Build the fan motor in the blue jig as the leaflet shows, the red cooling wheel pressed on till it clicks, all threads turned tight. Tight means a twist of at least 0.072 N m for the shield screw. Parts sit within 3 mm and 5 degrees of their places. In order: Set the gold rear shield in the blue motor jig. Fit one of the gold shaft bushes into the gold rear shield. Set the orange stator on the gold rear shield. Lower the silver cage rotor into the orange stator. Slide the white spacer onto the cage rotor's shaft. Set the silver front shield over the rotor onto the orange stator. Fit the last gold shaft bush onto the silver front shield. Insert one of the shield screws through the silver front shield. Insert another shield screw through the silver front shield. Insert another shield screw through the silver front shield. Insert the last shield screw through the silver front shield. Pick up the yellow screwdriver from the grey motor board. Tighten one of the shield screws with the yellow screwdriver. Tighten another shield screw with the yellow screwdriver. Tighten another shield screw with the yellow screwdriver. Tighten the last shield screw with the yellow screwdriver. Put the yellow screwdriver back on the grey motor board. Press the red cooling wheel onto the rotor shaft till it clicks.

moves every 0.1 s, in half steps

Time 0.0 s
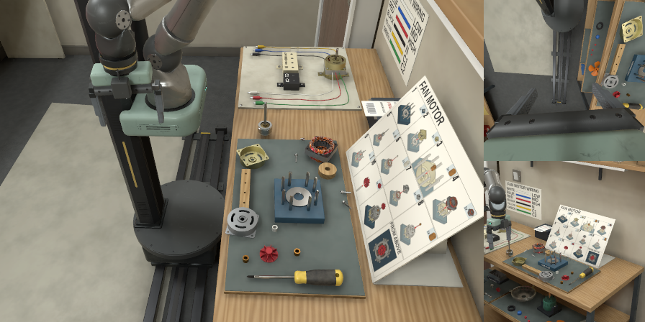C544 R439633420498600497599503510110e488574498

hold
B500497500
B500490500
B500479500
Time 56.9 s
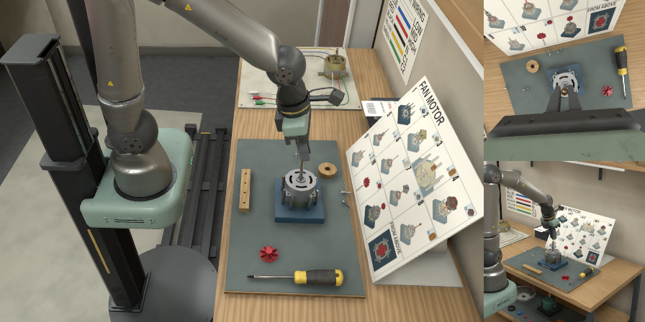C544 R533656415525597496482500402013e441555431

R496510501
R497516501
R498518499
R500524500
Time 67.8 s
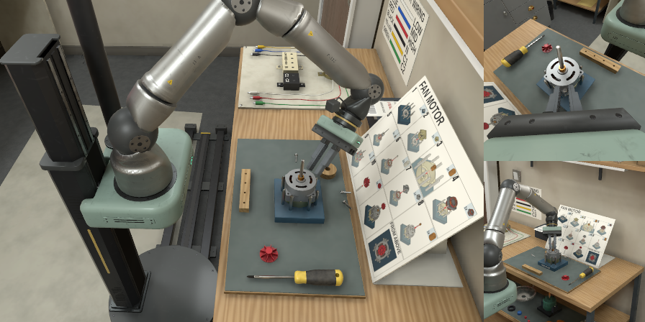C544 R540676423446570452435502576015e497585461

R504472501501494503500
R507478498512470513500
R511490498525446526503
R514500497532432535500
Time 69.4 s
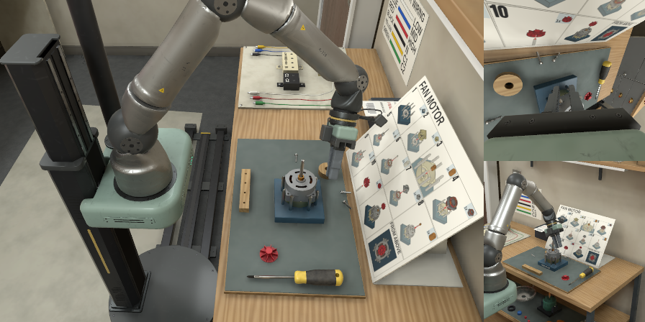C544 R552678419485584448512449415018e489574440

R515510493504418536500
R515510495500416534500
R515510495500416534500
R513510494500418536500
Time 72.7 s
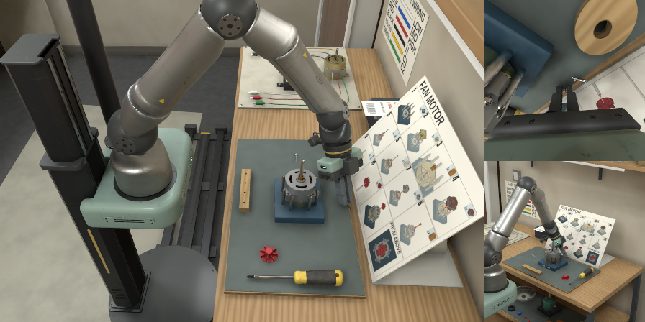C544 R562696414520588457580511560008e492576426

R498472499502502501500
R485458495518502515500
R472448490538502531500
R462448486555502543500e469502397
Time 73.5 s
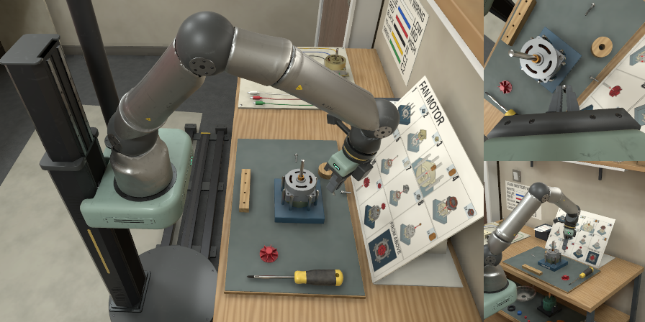C544 R549676410473595518576509564008e485579396

R455460488570502548500
R458472487565502544500
R464486489556502539500
R477508492535500525500
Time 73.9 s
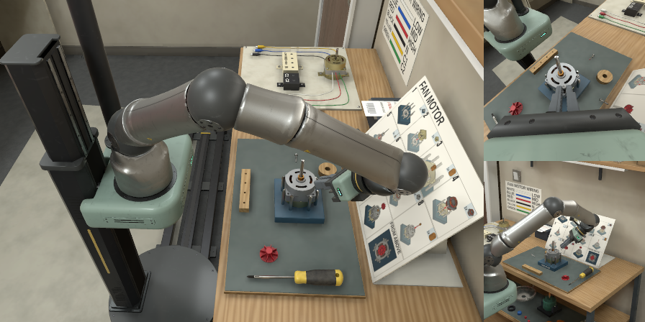C544 R540670407448563557575502566008e489594380

R492524497
R497520501
hold
hold
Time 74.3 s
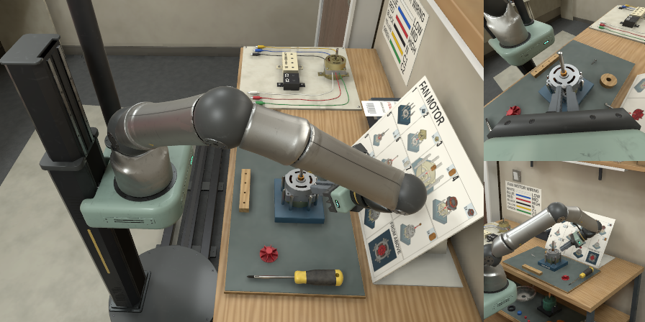C544 R539673407445558560575502567008e491598378

hold
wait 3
R502506501503498499500
R504512501504498495500
R502510501503498497500
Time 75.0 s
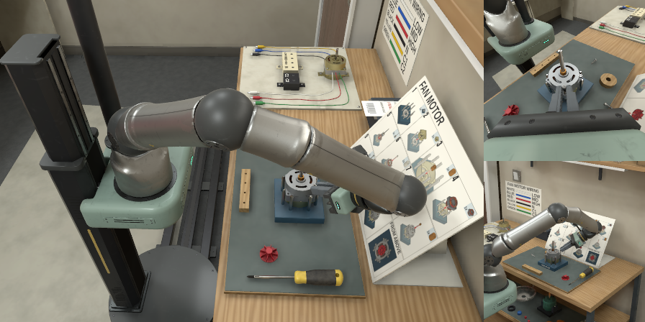C544 R540675407445558561574500567008e491599377

R500506500
hold
R499502502
hold
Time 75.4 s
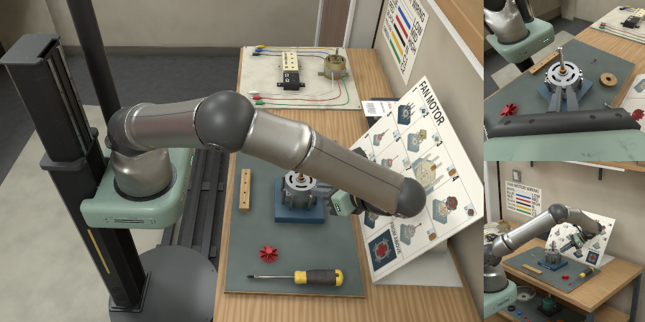C544 R540675407445557561574499568008e492600377

hold
R499500497
R499502497
hold
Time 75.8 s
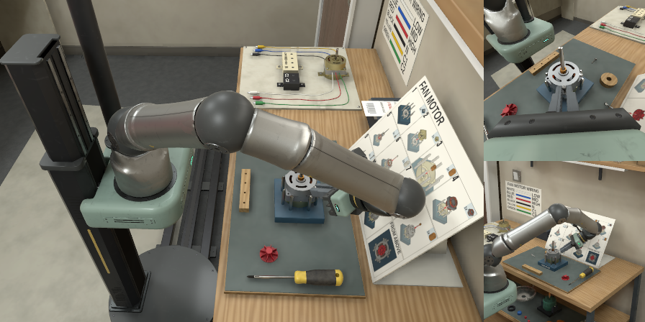C544 R539676407445557561574499568008e491600377

R502502501
hold
hold
R500504500
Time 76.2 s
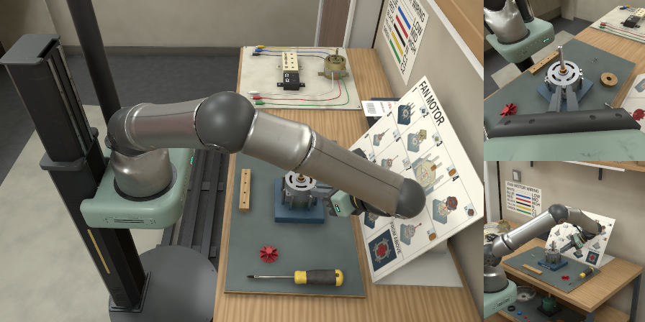C544 R540676407445557561574499568008e492600377

R500508500
R500510500
R500510500
hold
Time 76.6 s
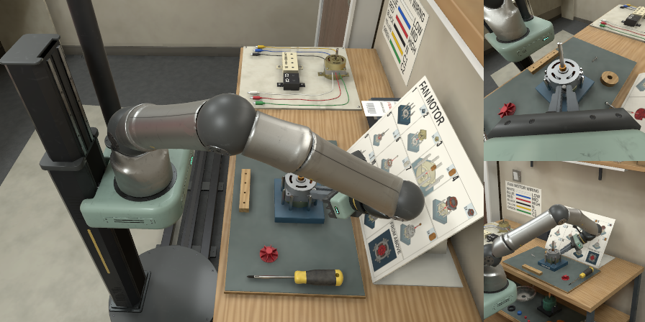C544 R540678407445557561574499568008e492601376

R500502500500500500510
R500500500500500500507
hold
hold
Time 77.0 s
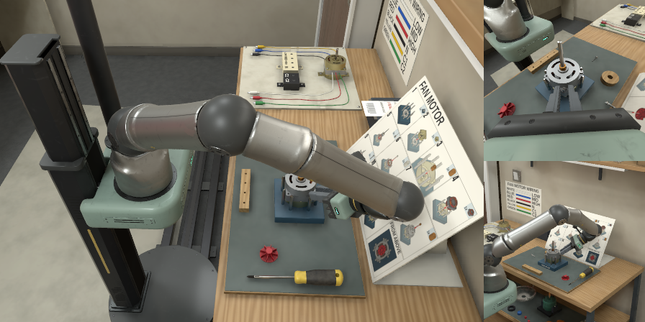C544 R539678407445557561574499568015e492601376

R500498500
R501486498
R503468499
R502442507492502499500
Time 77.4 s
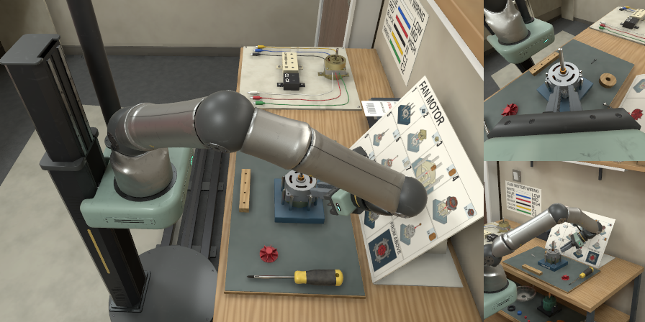C544 R540673407445558560574500567015e491600377

R500420519482504498503
R495416543459508496500
R495428562438512495500
R493448578424516492500
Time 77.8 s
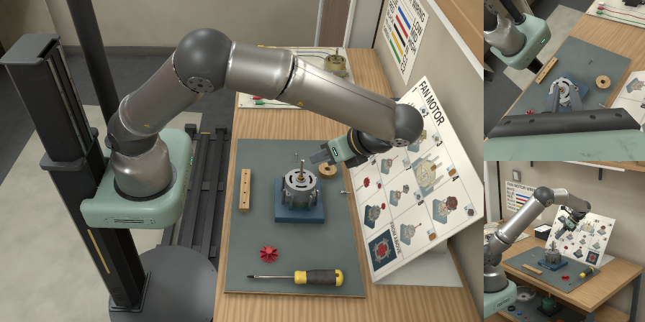C544 R539656418451578539579520558018e484581392

R494468583419518490500
R493484585417518487500
R493494585419520482500
R494506583423522470500
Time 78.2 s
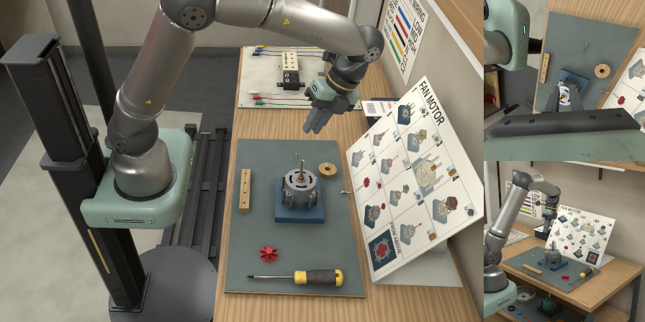C544 R537654437465593490589537526018e477567418

R494518583429524460500
R494540581435522457500
R495560575438520459500
R495582562448518467500
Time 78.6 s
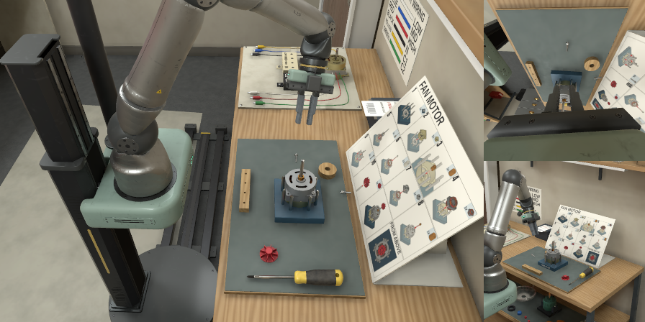C544 R536664454488585449599512498018e478566436

R494596547462514476500
R496602528478508484500
R496598516488504492500
R498574506495502496500
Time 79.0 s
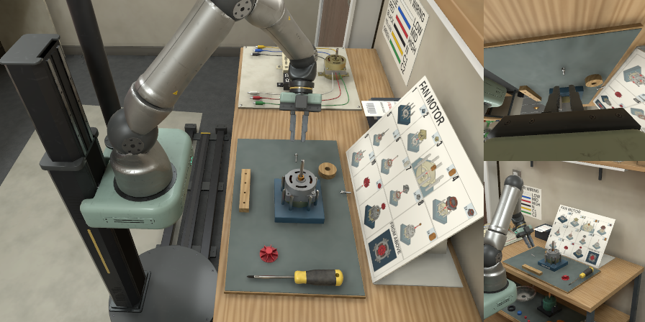C544 R535686459493577436600501491018e493577448

R501548503
R500522500
Re506504494
hold
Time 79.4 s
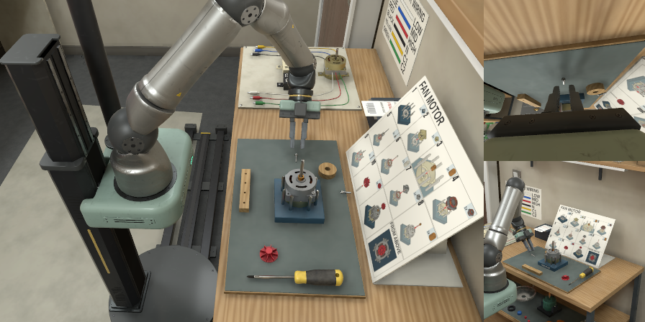C544 R535690459494577436600501491018e496581449

hold
hold
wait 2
R499508497498502499500
R498516495498504499500
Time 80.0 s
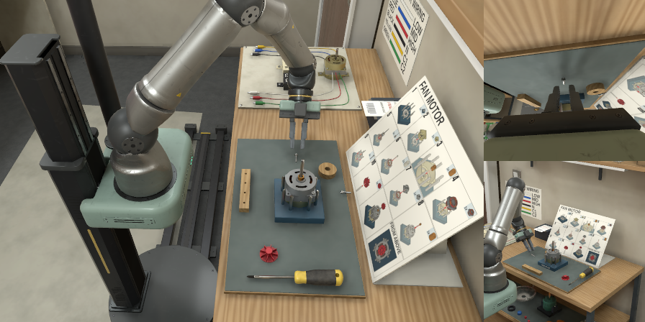C544 R535690459493577436600500490018e497581449

R498522495
R496520492500502500500
R498516493
R499512496
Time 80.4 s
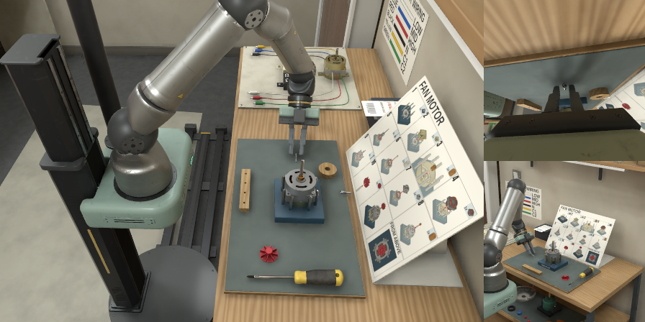C544 R535695458492576436599500489018e499583450

hold
R500502500500502500482
hold
R500500500500500500500
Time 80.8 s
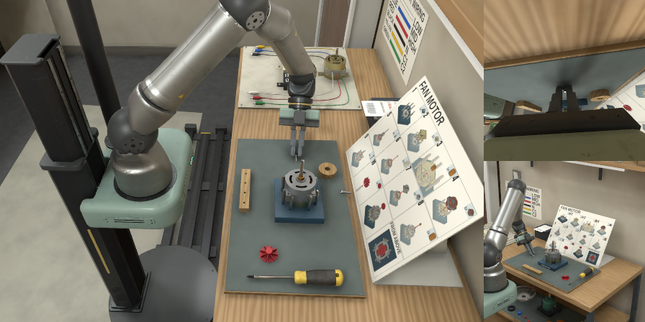C544 R535695458492576436599500488008e499584450

hold
R500498500
R500484500
R500466500
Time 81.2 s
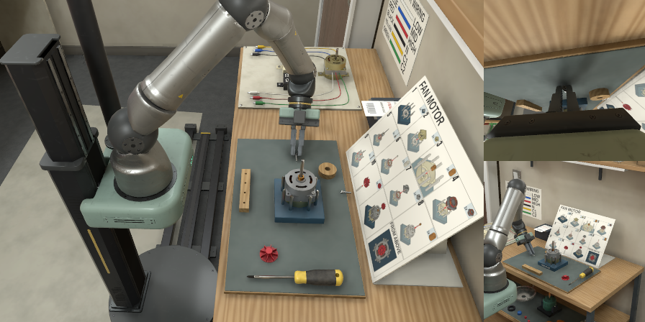C544 R535694458492576436599500488008e498583450

R499436497503500499500
R498410493506502496500
R494396481513506488500
R493394468522510480500
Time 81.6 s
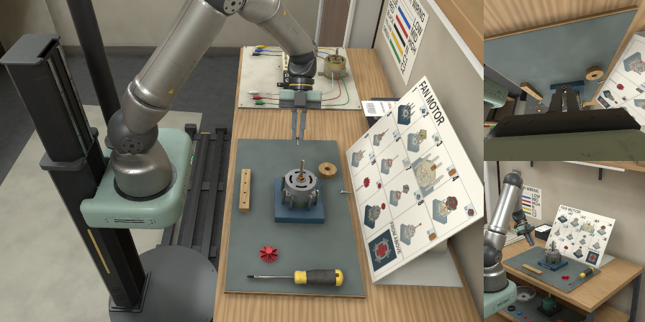C544 R534676456495580440599496486008e485571444

R487404447536514470500
R484422431550518463500
R480446419559522455500
R481470417562524452500
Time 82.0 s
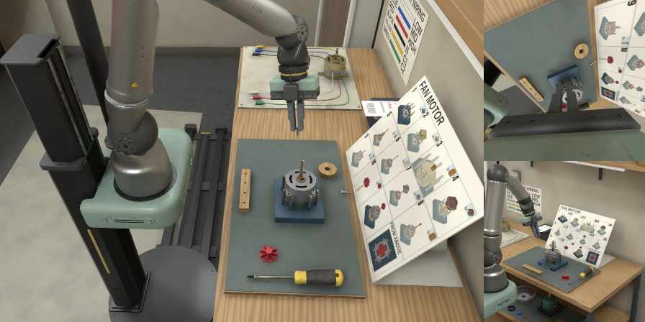C544 R531659441513595472592477468008e449556434

R483486422560524462500
R487496429556520473500
R489502435556518480500
R486510438557516482500
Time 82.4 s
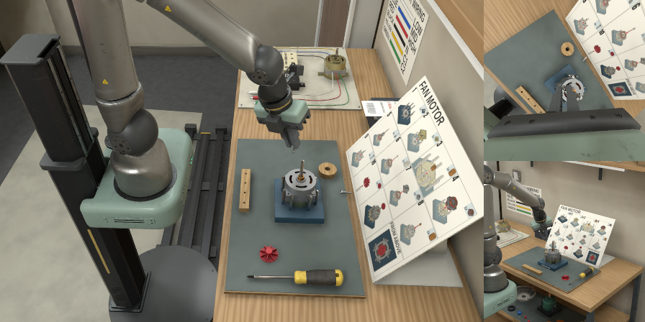C544 R527658425534593510579478443008e432555435

R486516438557516482500
R488528438555516482500
R491550443550514484500
R495564456538512488500
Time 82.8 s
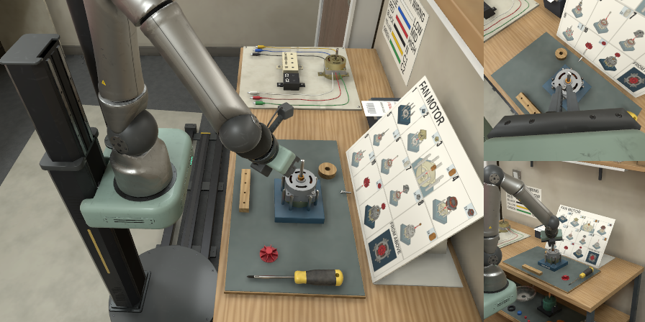C544 R524663413547580538570493429008e444556425

R499556478519506494500
R499536496
R499516502
hold
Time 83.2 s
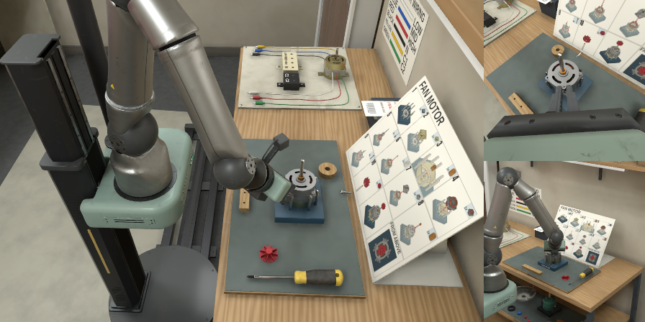C544 R524673408551572546567500426008e455558419

R499500502
hold
hold
R500500500
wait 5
R500504500504504499500
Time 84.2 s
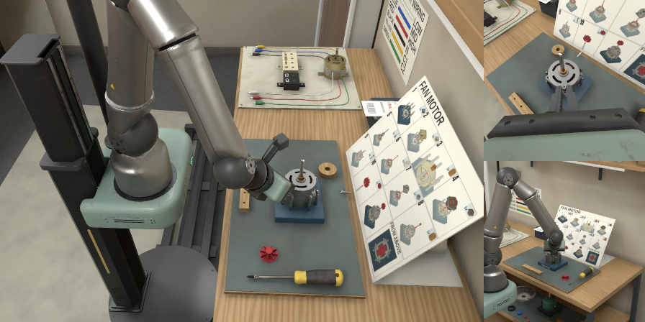C544 R524673408551572547567500426008e455558419

R500506500508506501500
R501506498508506501500
R501506498508506501500
R500508500
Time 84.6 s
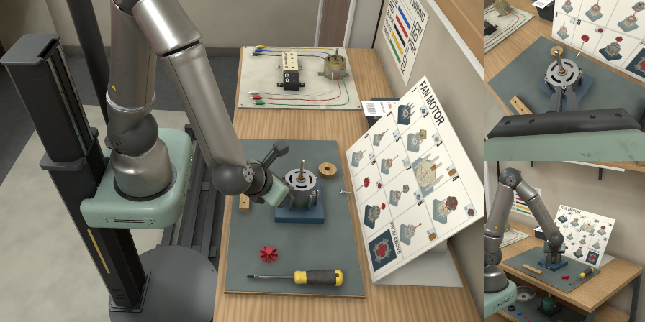C544 R524675408553570548563505423008e457559417

R500506500502502501500
hold
R501502498
R502502501
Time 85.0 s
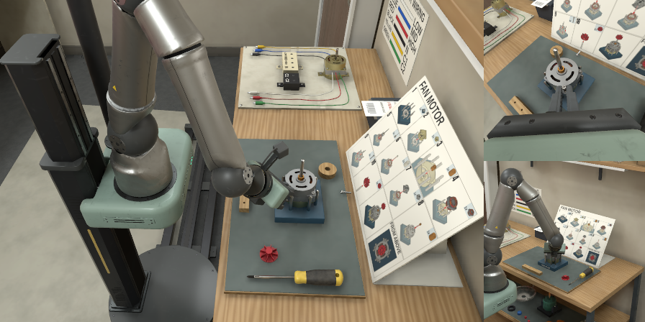C544 R524676408553569549563506422008e458560416

hold
R499500502
hold
R498502499
hold
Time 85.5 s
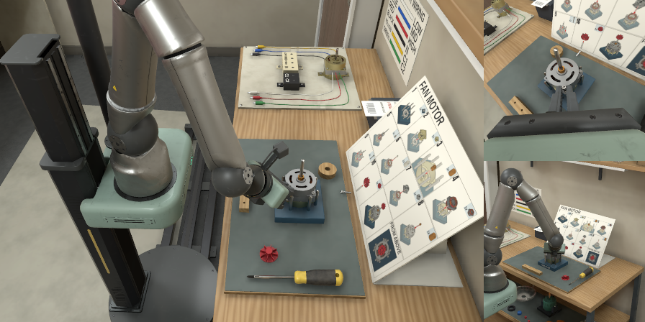C544 R524676408553569548563506422008e458560416

hold
hold
R500502500
hold
R502502501
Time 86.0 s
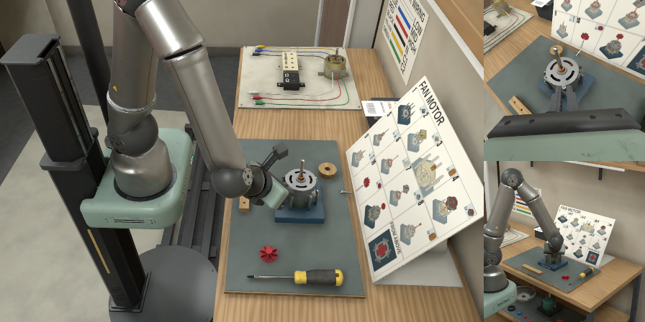C544 R524676408553569548563506422008e458560416

R500502500500500500510
R500500500500500500507
hold
hold
R500498500
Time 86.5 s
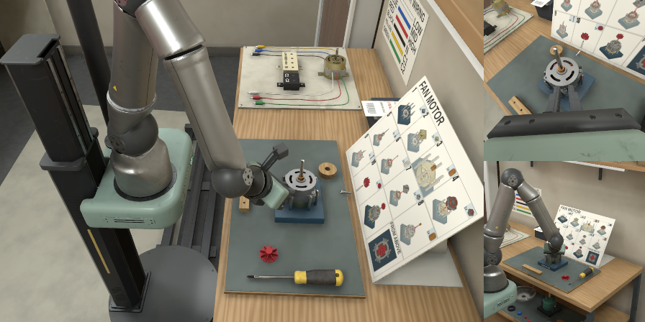C544 R524676408553569548563506422015e458560416

R499484497
R499466497499502502500
R506438502506514508500
R513418505515530516503
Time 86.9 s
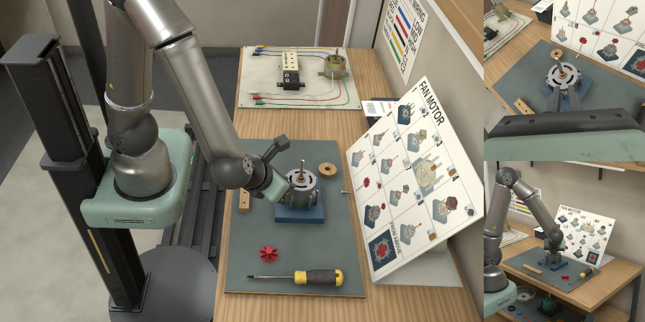C544 R524668408554570547559509420015e451557420

R521424507525550526500
R529444513532566535500
R533464514536572541500
R533478514536572541500
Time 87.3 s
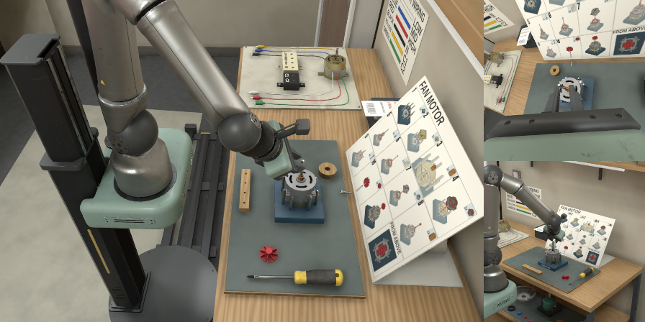C544 R529656410556573539520534408018e440555428

R532486511537574539500
R531490513537574539500
R531496513536574541500
R533500514536574541500
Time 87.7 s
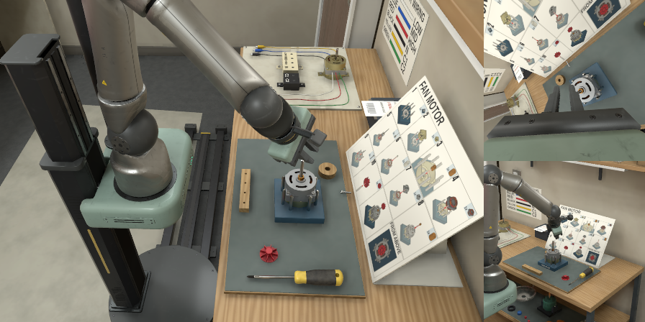C544 R537653413550581529451555432018e440555429

R534500512535574538500
R532498511535576534500
R531500513530580528500
R531500513526584522500
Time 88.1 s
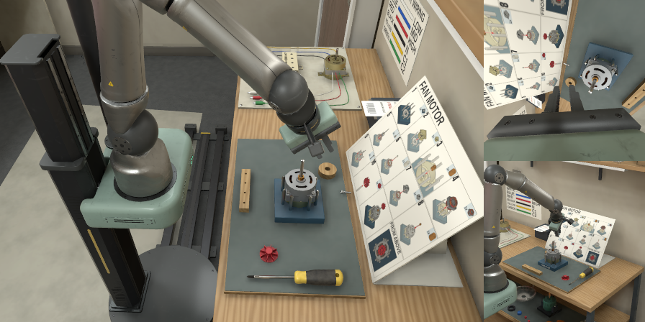C544 R545653416544587524413547487018e446556429

R531502513525584520500
R531504513524582517500
R531510513524584517500
R531516513525586520500
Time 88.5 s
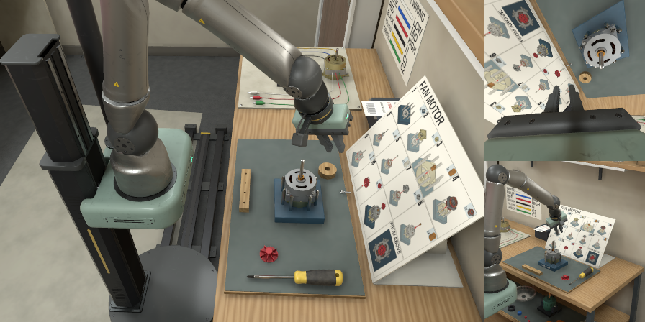C544 R551654419542590512420531551018e450556429

R534530512525586520500
R532546511526586518500
R529572513524580517500
R526596511520570516500
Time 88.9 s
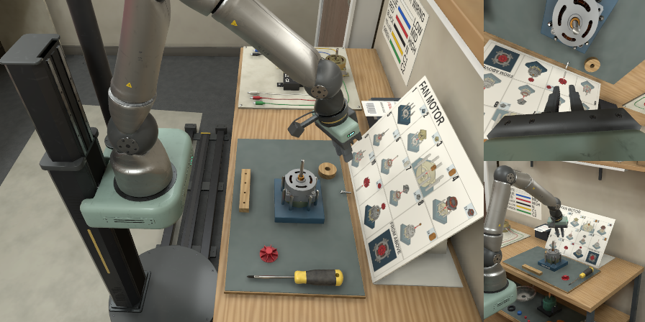C544 R558665422534594505464508593018e464560431

R519606507513550511500
R509604503509530505500
R503582503504514501500
R501556503
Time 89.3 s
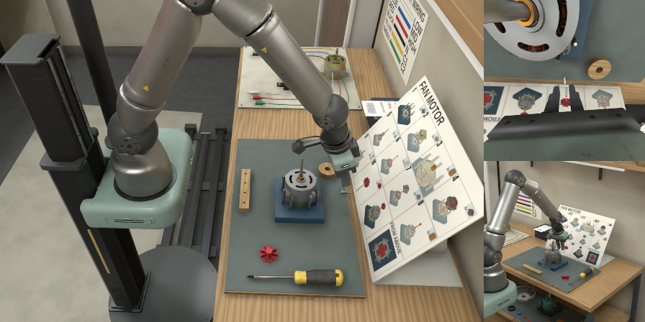C544 R561687423529596503490500599018e480567433

R500526500500500500500
hold
hold
hold
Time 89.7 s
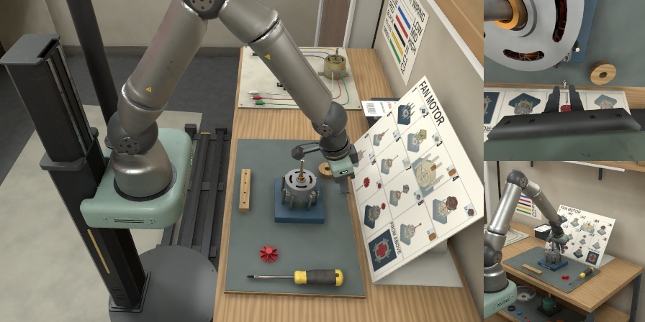C544 R561690423529596503490500599018e483569433

hold
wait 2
R500510500500502500500
R501520503500504500500
R503524503
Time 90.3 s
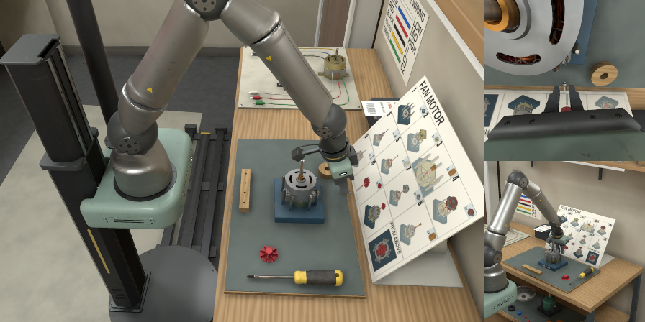C544 R562692423529596503491500600018e484570433

R502522501500502500500
R503518499
R502514501
hold
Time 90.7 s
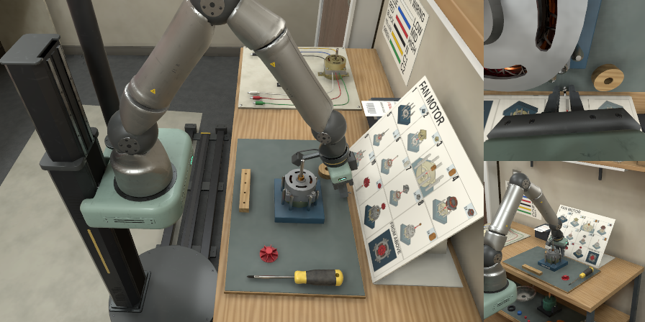C544 R562696423529596503492500600018e487572433

R500502500500500500482
hold
hold
hold
R499500502
